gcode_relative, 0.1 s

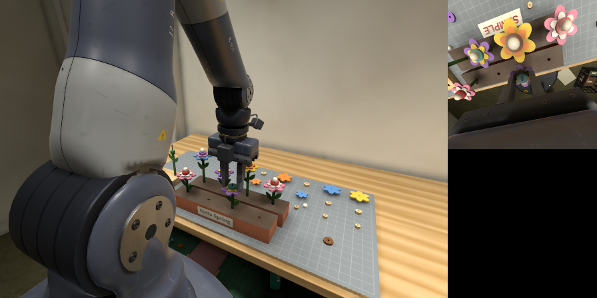R 385 31 127, 0 1 -100, -1 -100 -1, 31. Base. Camera -31 -192 421, 79 47 -39, 50 -86 -1

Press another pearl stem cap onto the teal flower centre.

G91 G1 X0.0 Y0.0 Z0.0 A0.0 B0.0 C0.0 S35.6
